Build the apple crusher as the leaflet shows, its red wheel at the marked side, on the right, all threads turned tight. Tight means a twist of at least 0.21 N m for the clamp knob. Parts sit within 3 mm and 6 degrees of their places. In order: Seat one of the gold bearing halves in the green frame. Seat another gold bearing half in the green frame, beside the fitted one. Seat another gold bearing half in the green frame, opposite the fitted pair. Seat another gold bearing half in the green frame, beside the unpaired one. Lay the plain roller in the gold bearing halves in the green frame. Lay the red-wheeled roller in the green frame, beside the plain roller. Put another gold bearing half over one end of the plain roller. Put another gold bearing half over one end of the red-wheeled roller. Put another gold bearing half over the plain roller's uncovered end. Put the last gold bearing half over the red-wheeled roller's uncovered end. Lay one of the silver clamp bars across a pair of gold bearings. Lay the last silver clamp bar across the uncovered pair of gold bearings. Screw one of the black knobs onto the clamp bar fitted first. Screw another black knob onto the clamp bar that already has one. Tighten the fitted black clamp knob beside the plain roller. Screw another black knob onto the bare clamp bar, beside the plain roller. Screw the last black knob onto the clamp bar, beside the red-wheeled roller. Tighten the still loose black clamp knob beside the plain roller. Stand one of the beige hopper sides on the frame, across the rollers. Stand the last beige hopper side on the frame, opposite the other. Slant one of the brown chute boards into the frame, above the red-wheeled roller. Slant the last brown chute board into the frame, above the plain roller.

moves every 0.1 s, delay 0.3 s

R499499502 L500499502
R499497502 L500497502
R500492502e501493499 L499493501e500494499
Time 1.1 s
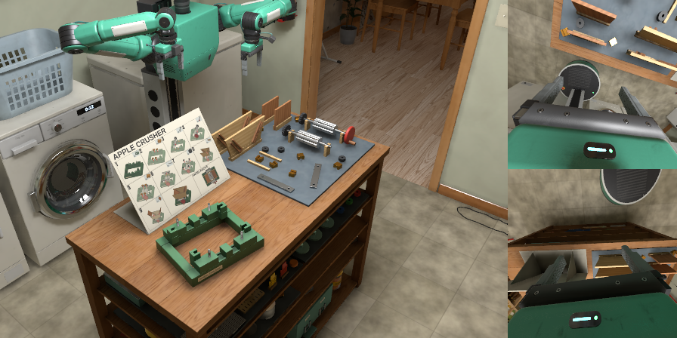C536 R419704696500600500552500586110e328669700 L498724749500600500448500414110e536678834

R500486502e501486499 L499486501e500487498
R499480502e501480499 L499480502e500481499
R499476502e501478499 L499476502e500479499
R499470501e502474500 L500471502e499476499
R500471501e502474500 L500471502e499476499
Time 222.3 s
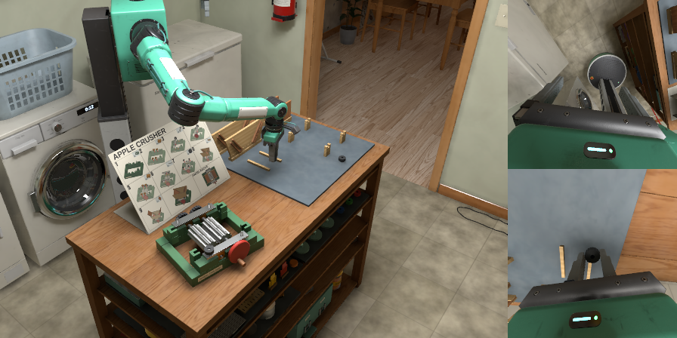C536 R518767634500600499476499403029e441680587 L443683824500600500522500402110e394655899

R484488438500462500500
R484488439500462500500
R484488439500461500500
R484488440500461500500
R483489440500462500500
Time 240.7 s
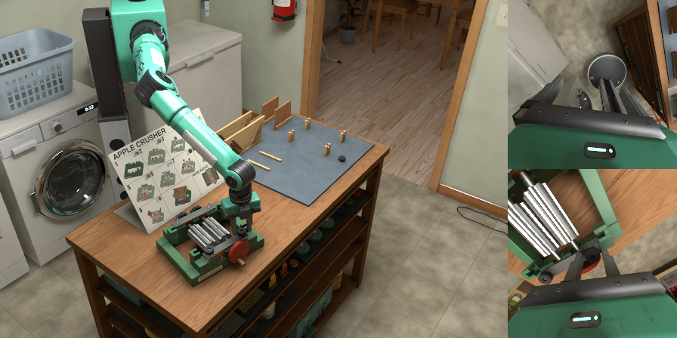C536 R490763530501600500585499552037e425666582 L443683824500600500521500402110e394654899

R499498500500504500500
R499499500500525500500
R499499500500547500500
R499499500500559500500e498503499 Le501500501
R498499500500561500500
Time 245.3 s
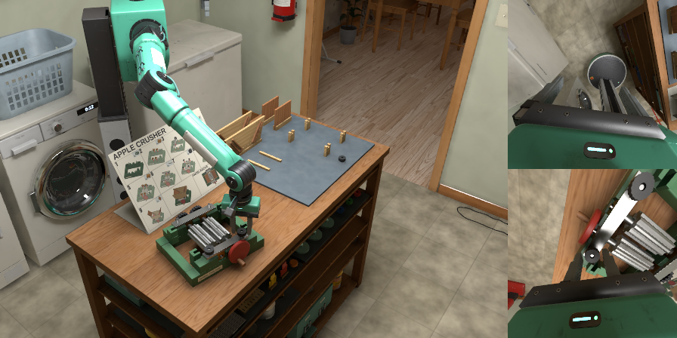C536 R490764530500600500400500493038e425666582 L443683824500600500521500402110e394654899

R499498500500439500500
R499499501500439500500
R499499501500438499500
R499499501500439499500
R498499501500439500500
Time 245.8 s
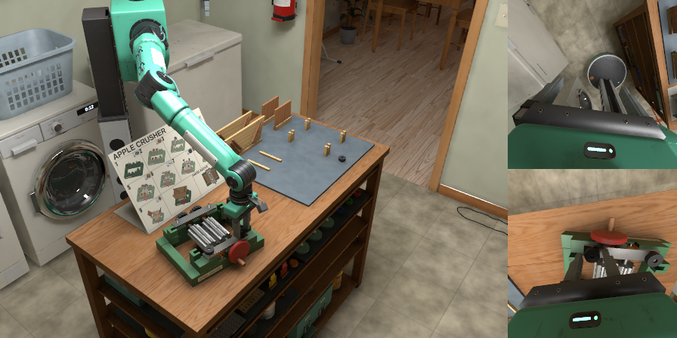C536 R491763530500600500460500408038e425666582 L443683824500600500521500402110e394654899

R499498501500439500500
R499499501500439500500
R499499501500439499500
R499499501500439499500e498504499 Le501499500
R498498500500439500500
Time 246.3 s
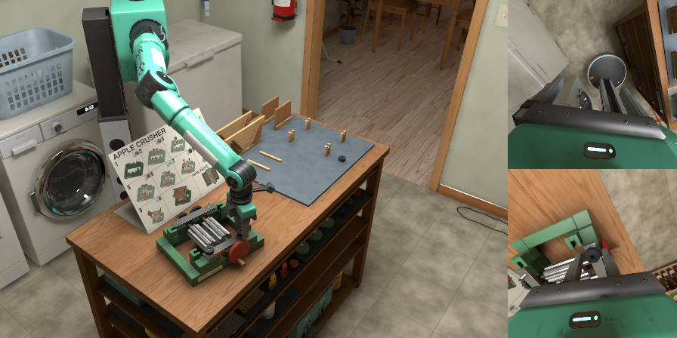C536 R491764530500600500564500423038e425666582 L443683824500600500521500402110e394654899

R500498501500438500500
R499499501500438500500
R499499501500439499500
R499499501500442499479
R499498500500464500500
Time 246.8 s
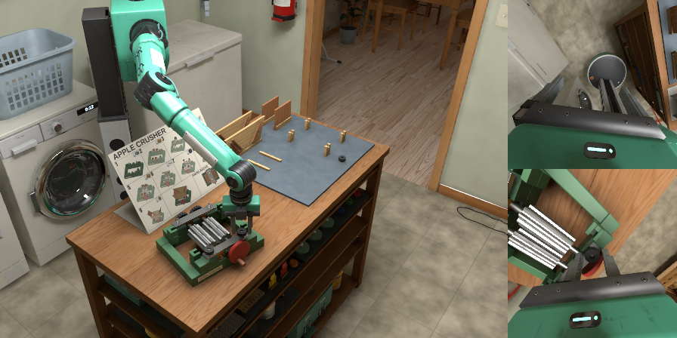C536 R491764530500600500597500522038e425667582 L443683824500600500521500402110e394654899

R499498501500486500500
R499498501
R499498501499504500500
R499498501500524500500
R499498501500547500500
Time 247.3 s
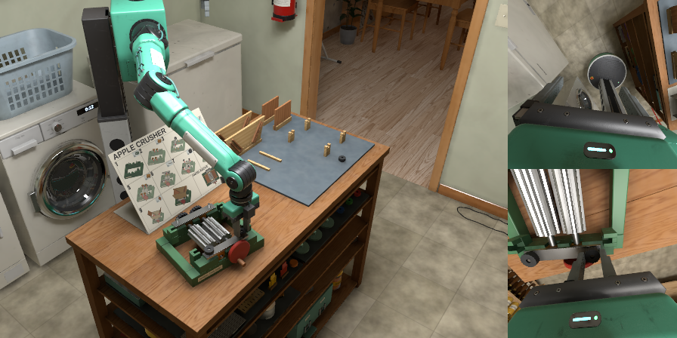C536 R491764530500600500571500570029e425667582 L443683824500600500521500402110e394654899

R499498501500559500500
R499498501500561500500
R499498501500561500500
R499498501500561500500
R499498501500560500500
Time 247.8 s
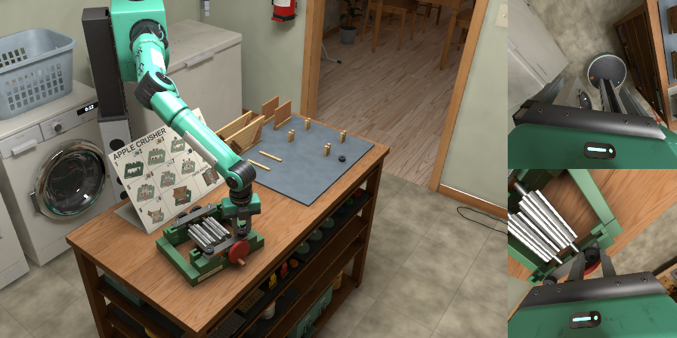C536 R491764530500600500600500501029e425667582 L443683824500600500521500402110e394654899

R499498501500561500500
R499499501500562500500
R499499501500561500500
R499499501501561500500
R499499501501561500500
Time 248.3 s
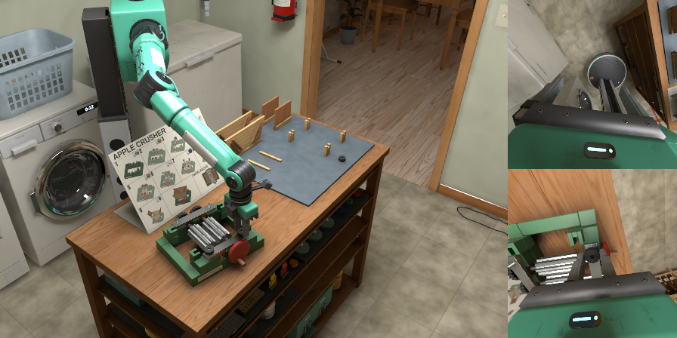C536 R490764530501600500545499411029e425666582 L443683824500600500521500402110e394654899

R499499501501561500500
R499499501500561500500
R499499501500561500500
R499499501501561500500
R499499501501560500500
